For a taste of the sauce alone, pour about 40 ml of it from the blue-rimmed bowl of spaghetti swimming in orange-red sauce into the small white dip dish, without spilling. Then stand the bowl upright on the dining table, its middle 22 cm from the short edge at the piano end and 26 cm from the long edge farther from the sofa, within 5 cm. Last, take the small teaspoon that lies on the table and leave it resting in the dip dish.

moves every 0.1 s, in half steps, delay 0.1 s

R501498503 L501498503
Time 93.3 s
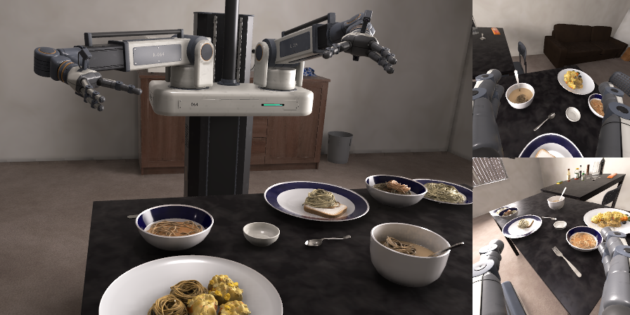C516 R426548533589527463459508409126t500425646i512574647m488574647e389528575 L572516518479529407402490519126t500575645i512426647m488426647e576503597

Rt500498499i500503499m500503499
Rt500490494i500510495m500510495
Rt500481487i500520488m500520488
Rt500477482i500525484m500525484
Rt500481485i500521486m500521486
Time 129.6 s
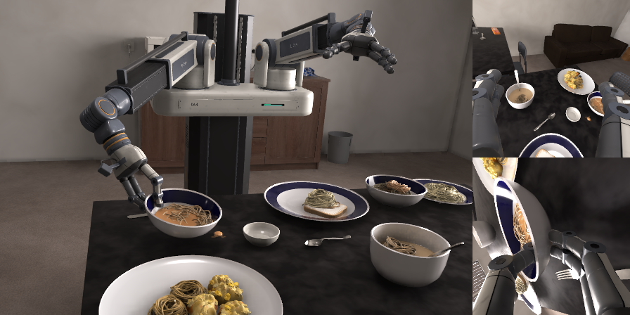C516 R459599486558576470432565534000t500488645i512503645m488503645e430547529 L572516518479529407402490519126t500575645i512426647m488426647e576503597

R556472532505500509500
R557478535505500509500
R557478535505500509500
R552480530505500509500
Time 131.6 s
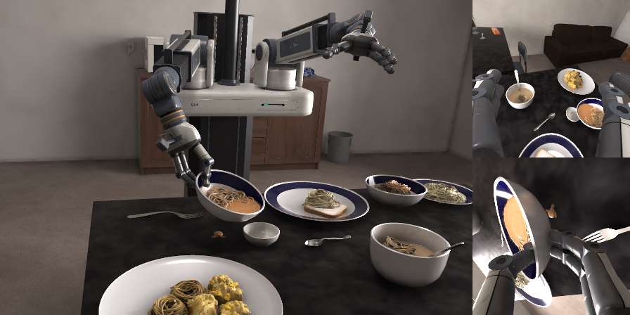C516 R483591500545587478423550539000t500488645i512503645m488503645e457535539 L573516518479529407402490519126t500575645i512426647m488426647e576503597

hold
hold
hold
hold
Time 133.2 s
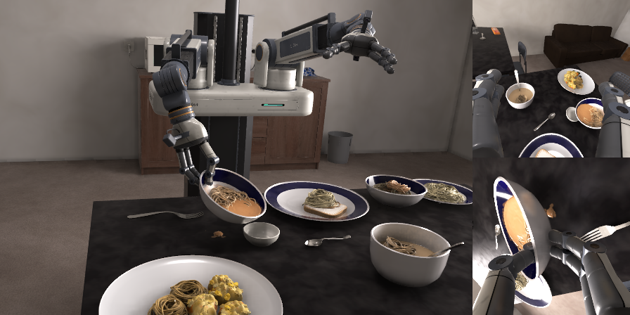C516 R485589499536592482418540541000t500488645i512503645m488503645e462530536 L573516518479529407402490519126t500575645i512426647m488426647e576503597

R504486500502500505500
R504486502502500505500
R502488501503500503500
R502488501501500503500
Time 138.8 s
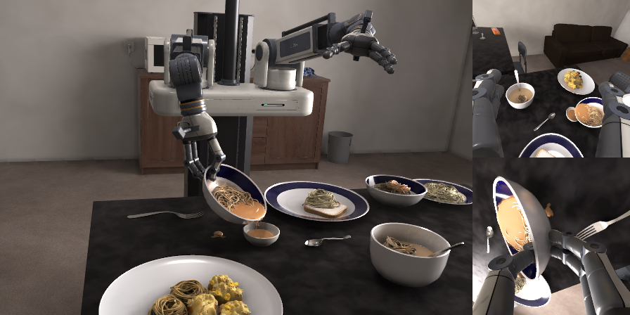C516 R487586498524596488414527543000t500488645i512503645m488503645e470525531 L573516518479529407402490519126t500575645i512426647m488426647e576503597

hold
R501492503500500500500
hold
hold
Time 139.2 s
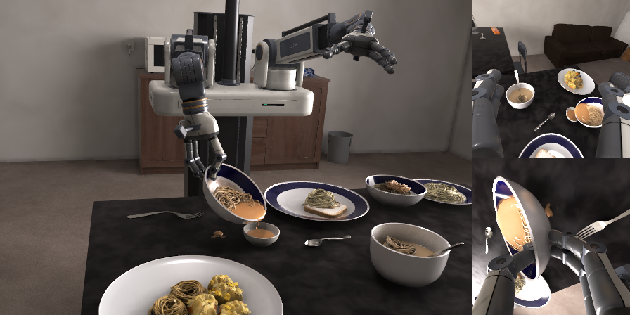C516 R487585498522597489413525543000t500488645i512503645m488503645e471524531 L573516518479529407402490519126t500575645i512426647m488426647e576503597

hold
hold
hold
hold
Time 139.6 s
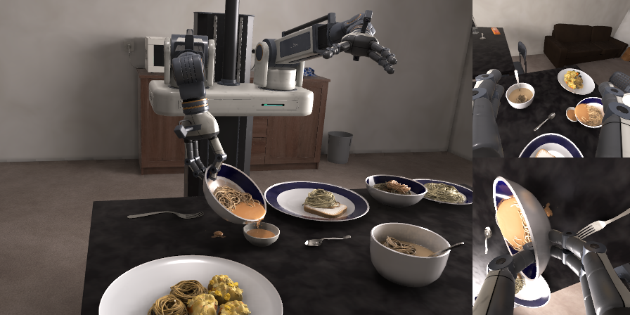C516 R487585498522597489413524543000t500488645i512503645m488503645e472524530 L573516518479529407402490519126t500575645i512426647m488426647e576503597

hold
hold
hold
hold
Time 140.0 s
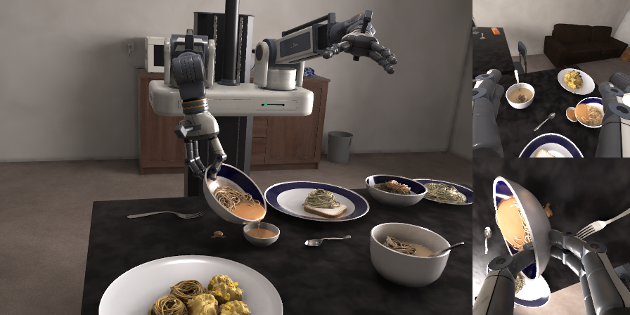C516 R487585498522597489413524543000t500488645i512503645m488503645e472524530 L573516518479529407402490519126t500575645i512426647m488426647e576503597

hold
hold
hold
hold
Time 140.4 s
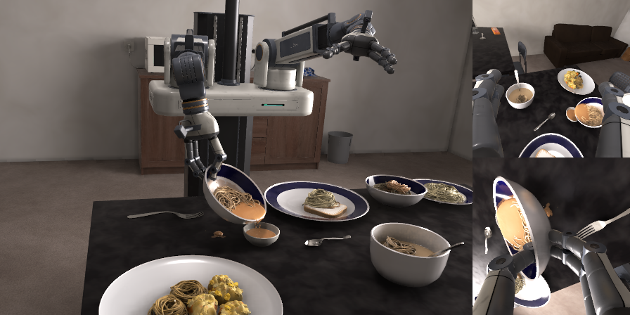C516 R487585498522597489413524543000t500488645i512503645m488503645e472524530 L573516518479529407402490519126t500575645i512426647m488426647e576503597

hold
hold
hold
hold
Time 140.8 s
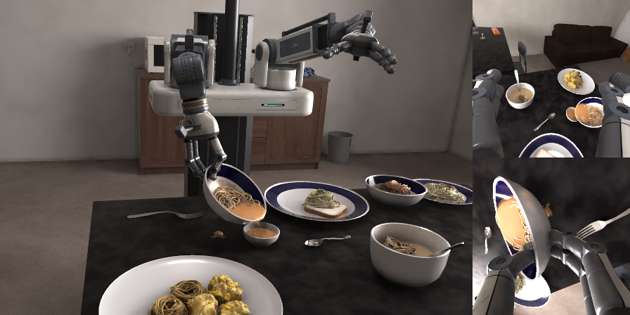C516 R487585498522597489413524543000t500488645i512503645m488503645e472524530 L573516518479529407402490519126t500575645i512426647m488426647e576503597

hold
hold
hold
hold
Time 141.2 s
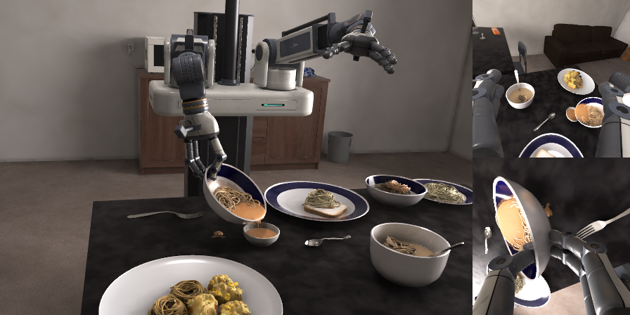C516 R487585498522597489413524543000t500488645i512503645m488503645e472524530 L573516518479529407402490519126t500575645i512426647m488426647e576503597

hold
R498498504495500491500
R497504503493500486500
R494510504491500481500
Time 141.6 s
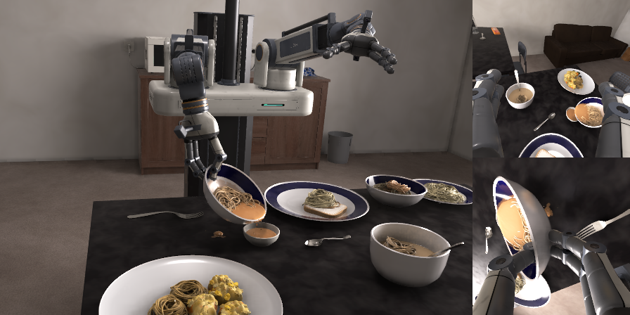C516 R487585498523597488414526543000t500488645i512503645m488503645e471525531 L573516518479529407402490519126t500575645i512426647m488426647e576503597

R494514504488500479500
R495514506488500479500
R498512505489500480500
R497508503490500482500
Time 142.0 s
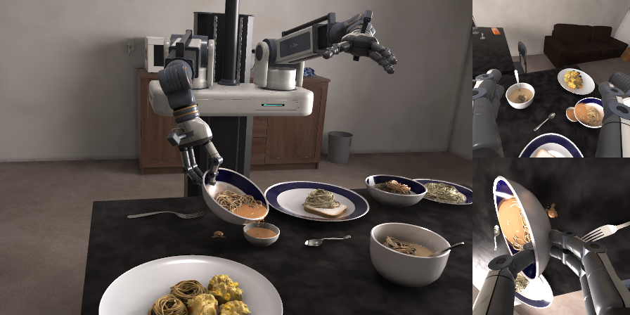C516 R487589499536592482418540541000t500488645i512503645m488503645e464530535 L573516518479529407402490519126t500575645i512426647m488426647e576503597

R499506502491500485500
R499500502494500489500
R498498504
hold
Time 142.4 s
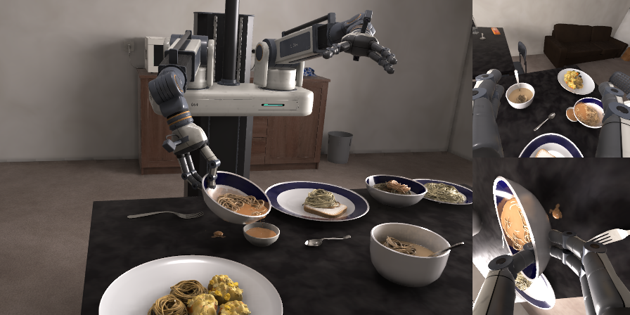C516 R487591498544587478422549539000t500488645i512503645m488503645e460535537 L573516518479529407402490519126t500575645i512426647m488426647e576503597

hold
hold
hold
hold
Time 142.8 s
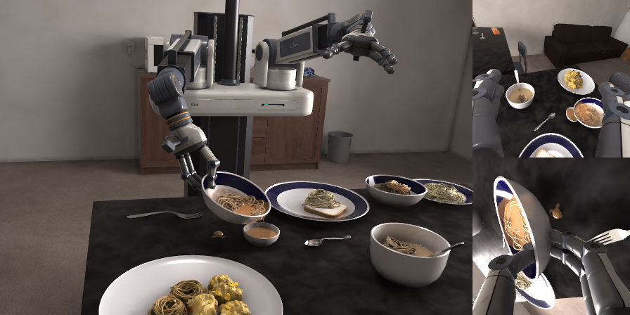C516 R487592499544587478422550539000t500488645i512503645m488503645e460535538 L573516518479529407402490519126t500575645i512426647m488426647e576503597

hold
hold
hold
hold
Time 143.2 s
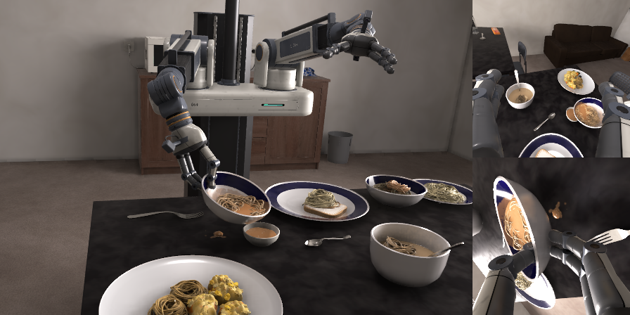C516 R487592499544587478422550539000t500488645i512503645m488503645e460535538 L573516518479529407402490519126t500575645i512426647m488426647e576503597

hold
hold
hold
hold
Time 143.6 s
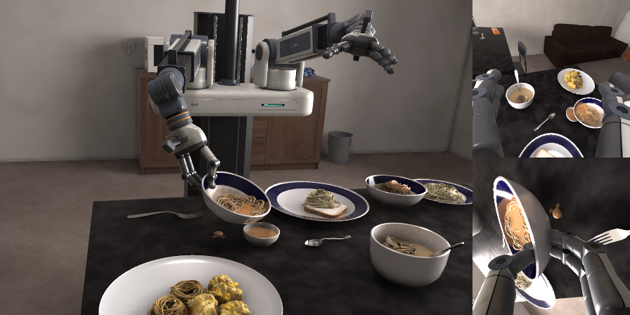C516 R487592499544587478422550539000t500488645i512503645m488503645e460535538 L573516518479529407402490519126t500575645i512426647m488426647e576503597

hold
hold
hold
hold
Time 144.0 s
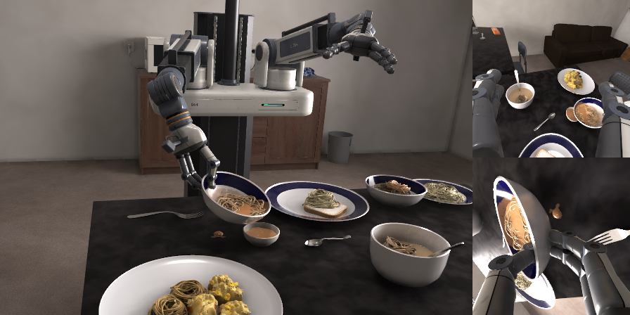C516 R487592499544587478422550539000t500488645i512503645m488503645e460535538 L573516518479529407402490519126t500575645i512426647m488426647e576503597

hold
hold
hold
hold
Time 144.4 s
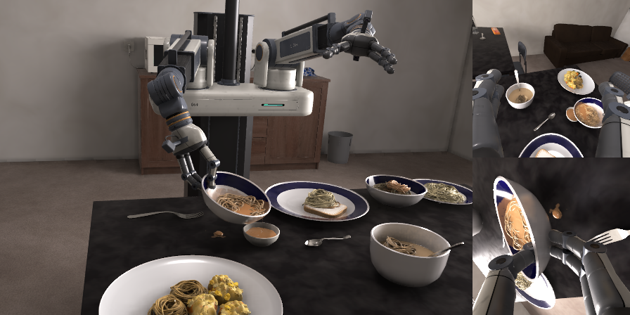C516 R487592499544587478422550539000t500488645i512503645m488503645e460535538 L573516518479529407402490519126t500575645i512426647m488426647e576503597

hold
hold
hold
hold
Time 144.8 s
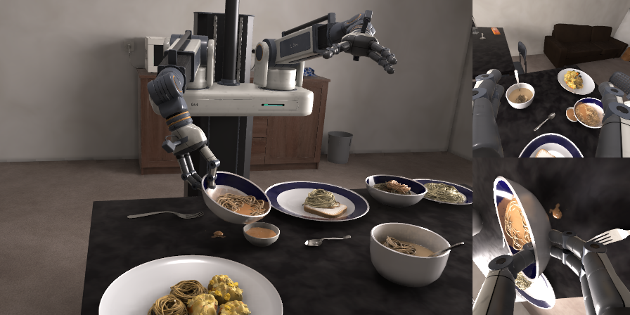C516 R487592499544587478422550539000t500488645i512503645m488503645e460535538 L573516518479529407402490519126t500575645i512426647m488426647e576503597

Ri500489495
hold
hold
hold
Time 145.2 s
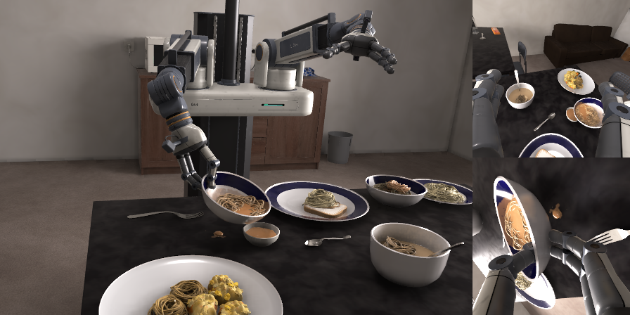C516 R487592499544587478422550539000t500488645i512504645m488503645e460535538 L573516518479529407402490519126t500575645i512426647m488426647e576503597

hold
hold
hold
hold
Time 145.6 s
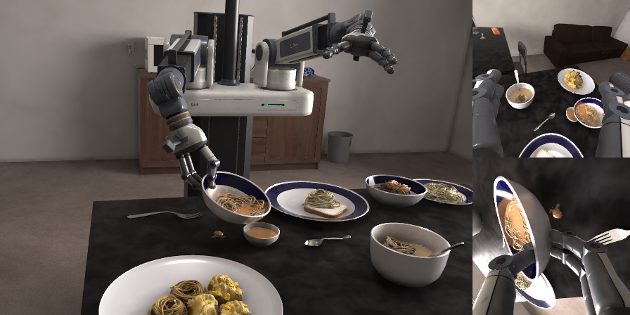C516 R487592499544587478422550539000t500488645i512504645m488503645e460535538 L573516518479529407402490519126t500575645i512426647m488426647e576503597

hold
hold
hold
hold
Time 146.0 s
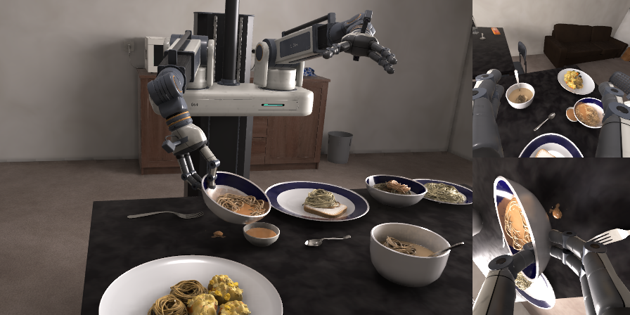C516 R487592499544587478422550539000t500488645i512504645m488503645e460535538 L573516518479529407402490519126t500575645i512426647m488426647e576503597

hold
hold
hold
hold
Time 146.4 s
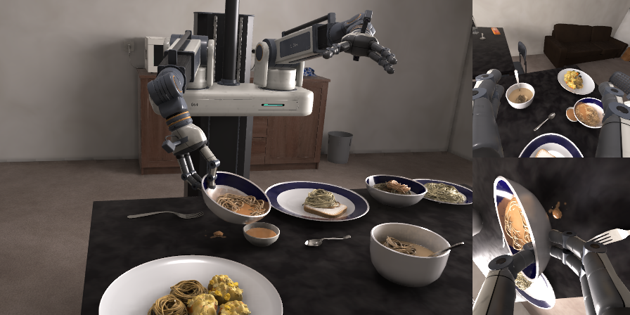C516 R487592499544587478422550539000t500488645i512504645m488503645e460535538 L573516518479529407402490519126t500575645i512426647m488426647e576503597

hold
R496496500498500495500
R492498498496500494500
R485502495495500491500
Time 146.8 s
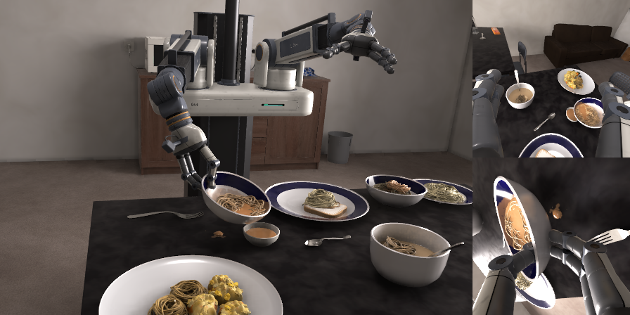C516 R487592498545586478423550539000t500488645i512504645m488503645e459535537 L573516518479529407402490519126t500575645i512426647m488426647e576503597

R477504494494500489500
R466508489491500485500
R460510486490500484500
R455514484489500482500
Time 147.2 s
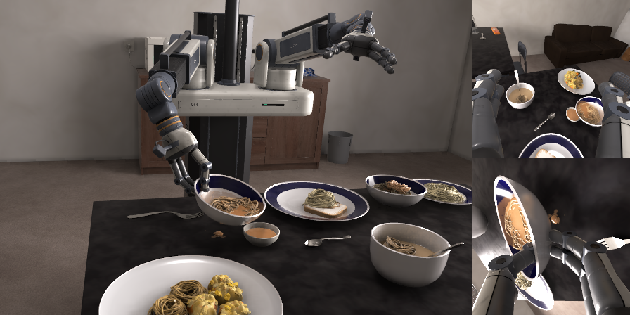C516 R482594496551583475426556537000t500488645i512504645m488503645e453539537 L573516518479529407402490519126t500575645i512426647m488426647e576503597

R453516483489500480500
R451518482489500480500
R451518482489500480500
R453520483489500480500
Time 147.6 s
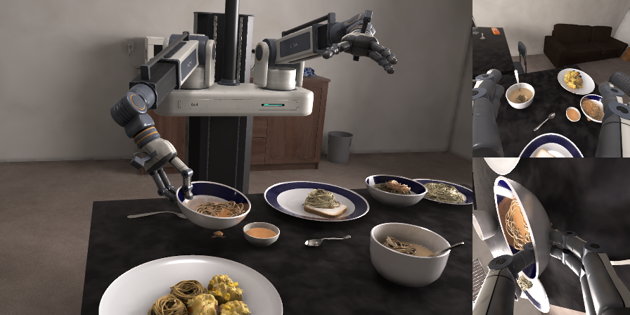C516 R473598492560574470434567533000t500488645i512504645m488503645e440547535 L573516518479529407402490519126t500575645i512426647m488426647e576503597

R458522485490500482500
R466530487492500488500
R476534491495500491500
R483534494
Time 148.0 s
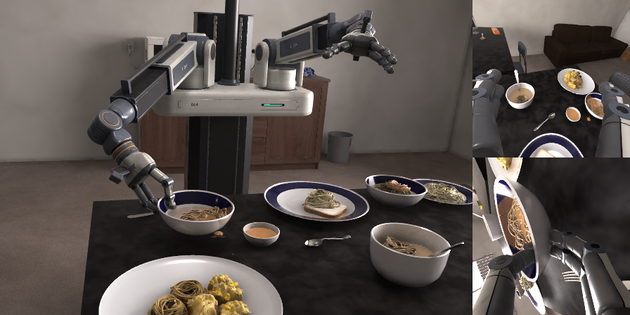C516 R465604488568565466442576529000t500488645i512504645m488503645e429556533 L572516518479529407402490519126t500575645i512426647m488426647e576503597

R492528498
R497518503
R498508504
R499500502
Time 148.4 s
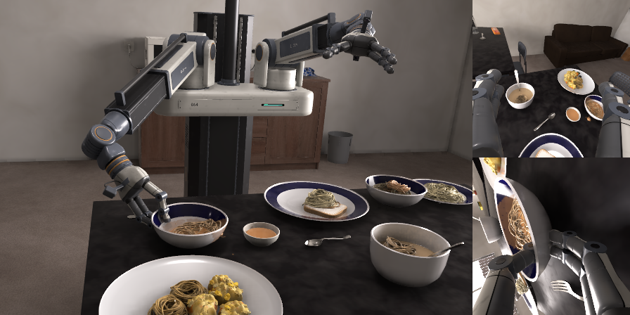C516 R462611487569564466443577528000t500488645i512504645m488504645e427563532 L572516518479529407402490519126t500575645i512426647m488426647e576503597

hold
hold
hold
hold
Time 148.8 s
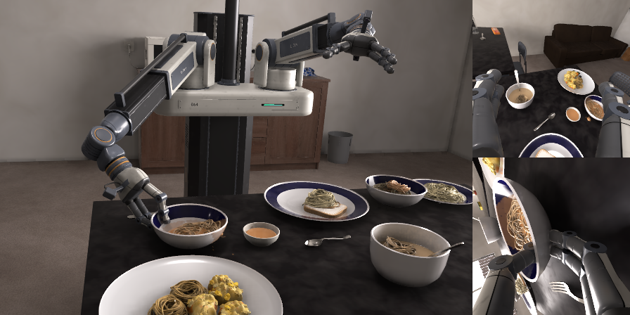C516 R462612487569564465443577528000t500488645i512504645m488503645e427564532 L572516518479529407402490519126t500575645i512426647m488426647e576503597

hold
hold
R499498502500500500500t500513493i500493497m500491496
Rt500502499i500499499m500498499
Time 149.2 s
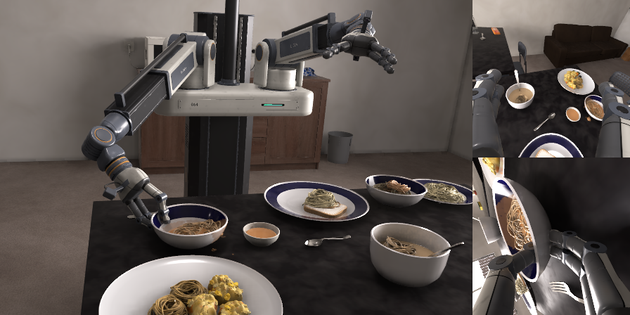C516 R462612487569564465443577528000t500488645i512504645m488503645e427564532 L572516518479529407402490519126t500575645i512426647m488426647e576503597

Rt500499500i500501500m500501500
Rt500498500i500503500m500503500
Rt500498499i500504500m500504500
Rt500495500i500510501m500510501
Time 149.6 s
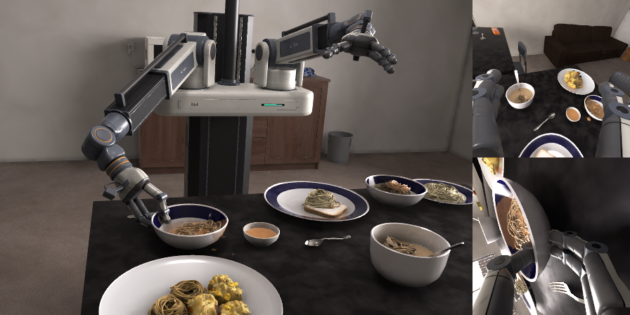C516 R462612487569564466443577528002t500485645i512505645m488504645e427564531 L572516518479529407402490519126t500575645i512426647m488426647e576503597

Rt500494500i500510501m500511501
Ri500509502
Rt500499500m500505501
Rt500502500i500503501m500503501
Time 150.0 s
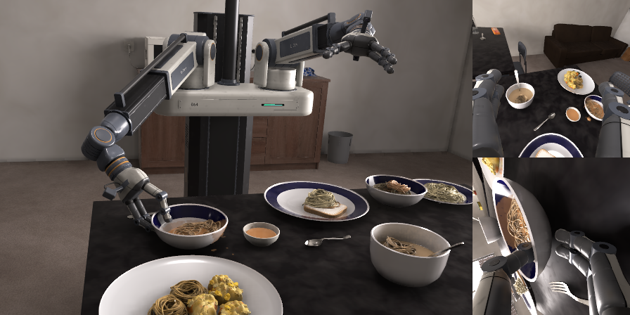C516 R462612487569564465443577528018t500480645i512514646m488514646e426564531 L572516518479529407402490519126t500575645i512426647m488426647e576503597

Rt500502500
hold
hold
hold
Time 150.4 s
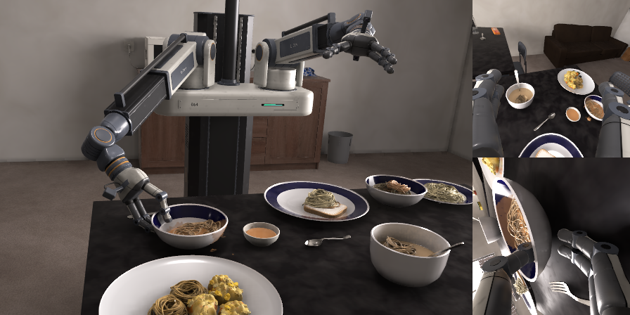C516 R462612487569564465443577528018t500481645i512517647m488517646e426564532 L572516518479529407402490519126t500575645i512426647m488426647e576503597

hold
hold
hold
hold
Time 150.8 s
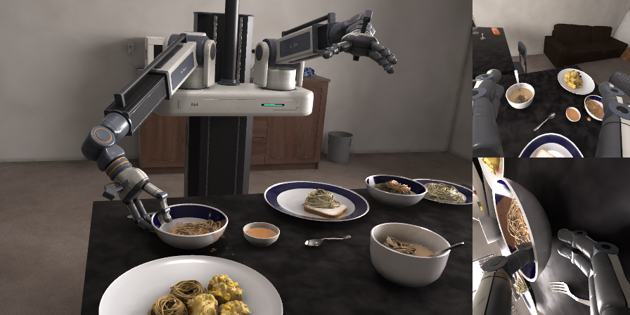C516 R462612487569564465443577528018t500481645i512517647m488517646e426564531 L572516518479529407402490519126t500575645i512426647m488426647e576503597

hold
hold
hold
hold
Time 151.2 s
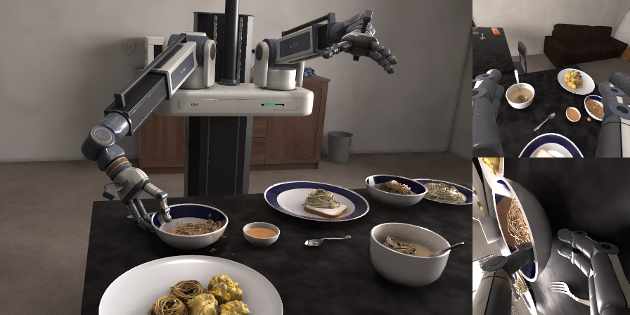C516 R462612487569564465443577528018t500481645i512517647m488517646e426564531 L572516518479529407402490519126t500575645i512426647m488426647e576503597

hold
hold
hold
hold
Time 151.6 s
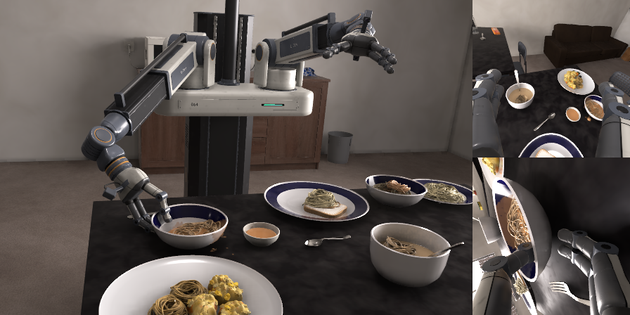C516 R462612487569564465443577528018t500481645i512517647m488517646e426564531 L572516518479529407402490519126t500575645i512426647m488426647e576503597

R496486505501500503500 L498506499503500499500t500494500i500506500m500506500
R490472507502500505500 L498518495506502496500t500488500i500512500m500512500
R484456510503500508500 L495538487512502492500t500488500i500512500m500512500
R481446513504502511500 L495556478518504490500t500490500i500511500m500511500
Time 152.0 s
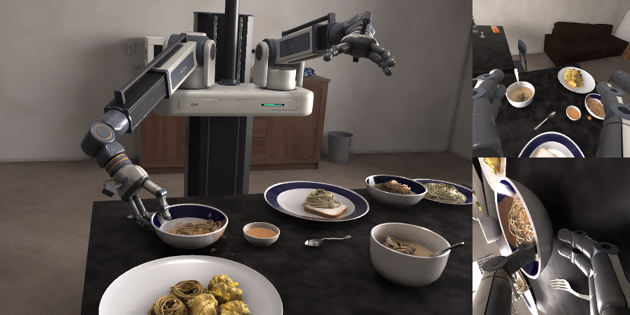C516 R461609488568565466441576529019t500481645i512517647m488517646e426561532 L572518517479531407402491519121t500570646i512432647m488432647e575503596

R475440517506506516500 L491574472523504488500t500493500i500511500m500511500
R473436521504510520500 L490582469526504487500t500494500i500511500m500511500
R473438525503518523500 L491586467528504486500t500495500i500511500m500511500
R474444528504524526500 L491588467529506485500t500494500i500511499m500511499
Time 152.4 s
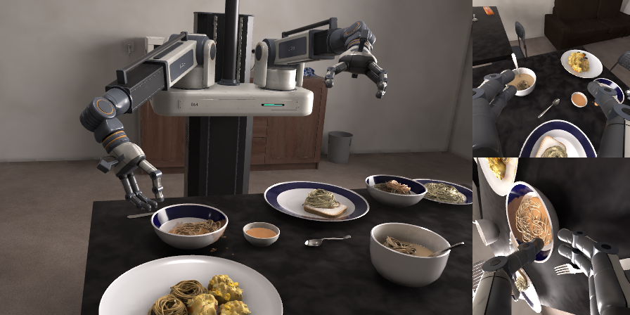C516 R456598491559573466435568534019t500481645i512517647m488517646e427547536 L571533512480547414402496521096t500559646i512446647m488446647e574508587

R474448528503526528500 L491588467529506485500t500493500i500511495m500511495
R473450525500526529500 L489588466529504485500t500492499i500512490m500512490
R475450526500526529500 L489586466528504486500t500491499i500513485m500513485
R474450528502526529500 L489586466528504486500t500491496i500511488m500511488
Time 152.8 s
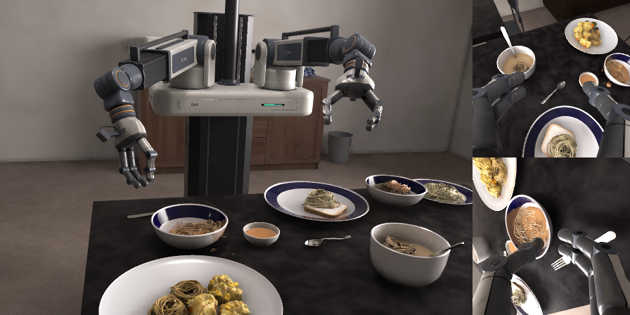C516 R450587496537583458430554547019t500481645i512517647m488517646e433533546 L569552504482565426403501524074t500551646i512460643m488460643e572514573

R474450528503526528500 L491586467528504486500t500491493i500510493m500510493
R475452526501526527500 L489588466529506485500t500491489i500509497m500509497
R476454524501524527500 L489588466526506486500t500488487i500505499m500505499
R479460521502522525500 L489586466526504487500t500489491i500504500m500504500
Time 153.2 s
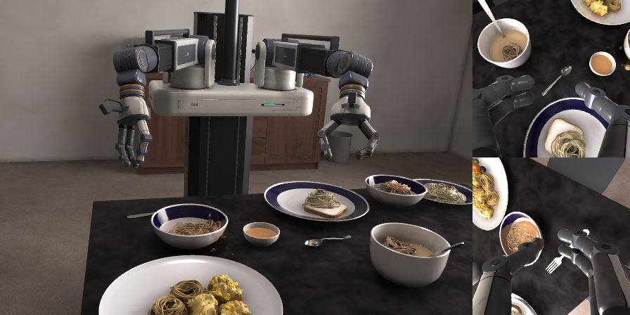C516 R443578501511589455431539561019t500481645i512517647m488517646e441523554 L567572498487581442404506529049t500539639i512473631m488473631e569522557

R484470517501516518500 L492584470524504487500t500491494i500502500m500502500
R491480511499510511500 L491582472520504489500t500494498
R495488506 L494578475515502491500t500495500
L494576480510502493500
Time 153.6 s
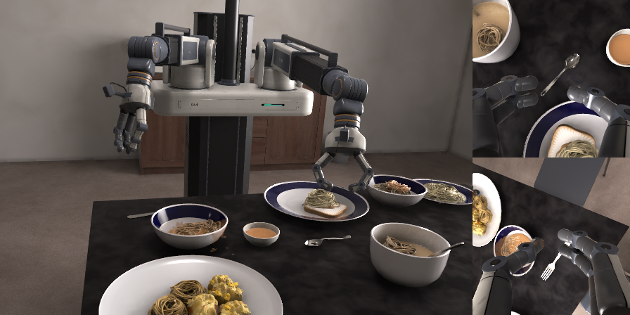C516 R439572504493589455434530569019t500481645i512517647m488517646e447518557 L565591491493590457406509533034t500528629i512476631m488476631e565533542

L496572485t500498500
L499564488503500499500
L499548493
L500528496
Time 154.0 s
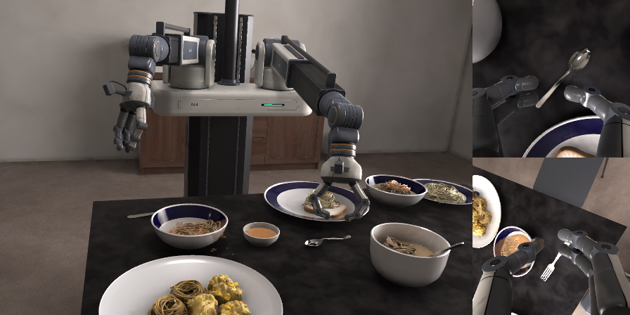C516 R439571504492589455434530569019t500481645i512517647m488517646e447517557 L564607487495592462407510534031t500524630i512477631m488477631e563545535

L500510500
hold
hold
hold
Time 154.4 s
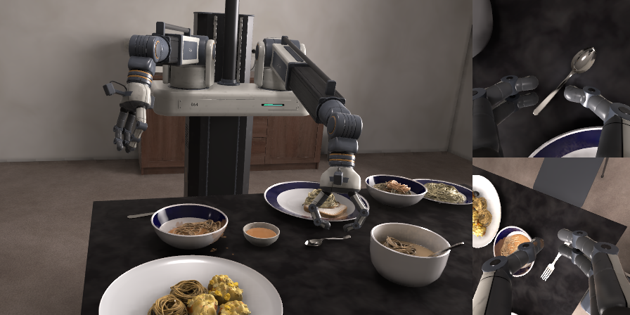C516 R439571504493589455434530569019t500481645i512517647m488517646e447517557 L564611486496592462407510534030t500524629i512477631m488477631e563549534

hold
L501494503
hold
hold
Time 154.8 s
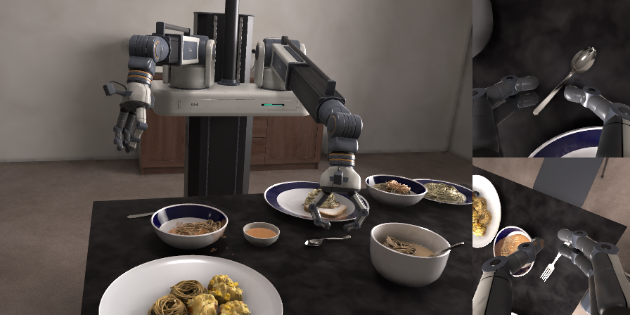C516 R439571504493589455434530569019t500481645i512517647m488517646e447517557 L564611486496592462407510534030t500524629i512477631m488477631e563549534

L499496502
hold
hold
L501498503
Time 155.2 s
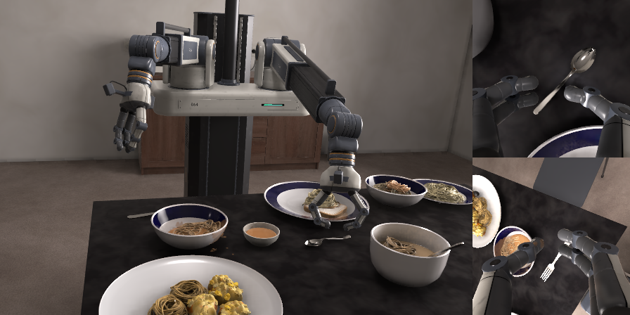C516 R439571504493589455434530569019t500481645i512517647m488517646e447517557 L564610487496592462407510534030t500524629i512477631m488477631e563548534

L501500503
L501504503
L499508502500502500500
L501508503
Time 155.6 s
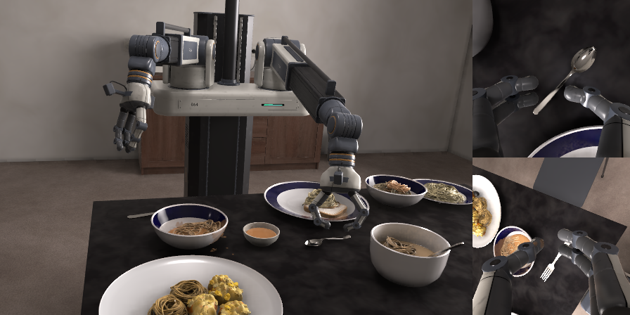C516 R439571504493589455434530569019t500481645i512517647m488517646e447517557 L564611487496592462407510534030t500524629i512477631m488477631e563549534

L500508504
L500508504
L501508503498502499500
L501508503
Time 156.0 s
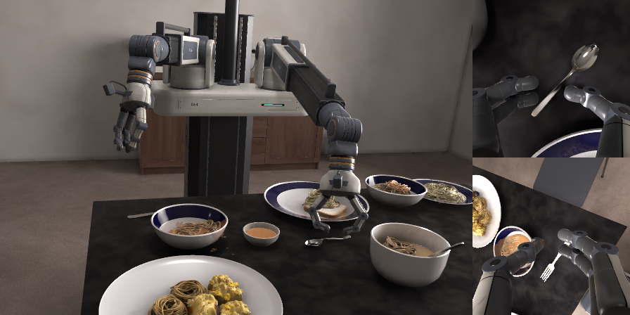C516 R439571504493589455434530569019t500481645i512517647m488517646e447517557 L564613487495592462407510535030t500524629i512477631m488477631e563551534

L501508503
L499508502
L499508502
L499508502
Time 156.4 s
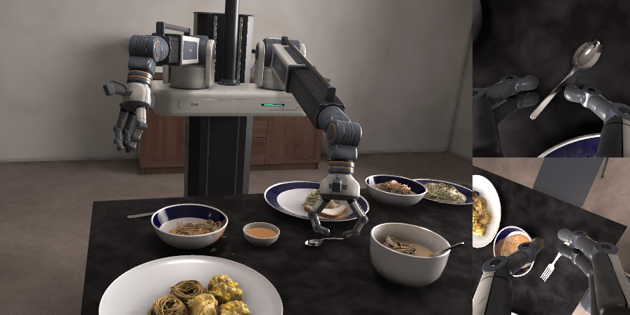C516 R439571504493589455434530569019t500481645i512517647m488517646e447517557 L564616487495592462407510536030t500524629i512477631m488477631e563553534

L499508502
L501508503
L501508503
L499496502
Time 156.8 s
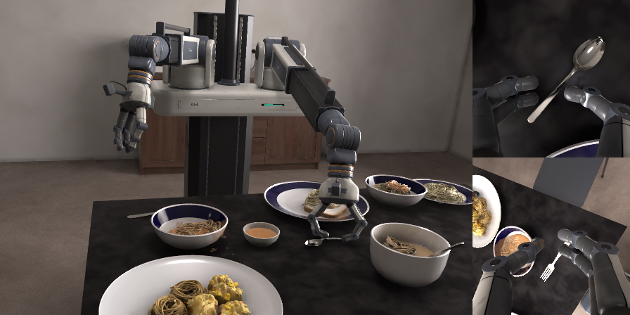C516 R439571504493589455434530569019t500481645i512517647m488517646e447517557 L564618487495592462407510536030t500524629i512477631m488477630e563555534

L499496502
hold
hold
hold
